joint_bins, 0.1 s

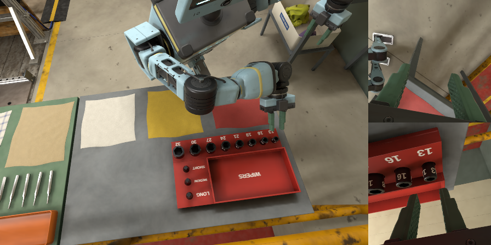R joints 140 1 -103 90 -118 96 113, 597 7 95, 67 -31 -68, 42 91 0, 28. L joints 157 69 -89 117 -65 111 -37, 402 344 207, 1 0 -100, 100 0 1, 53. Torso joints 277. Base. Camera 655 -416 775, -37 18 -91, 55 84 -6

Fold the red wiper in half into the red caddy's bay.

130 132 130 135 130 126 120 65 127 126 128 129 129 126 131 83 128 128 128 128
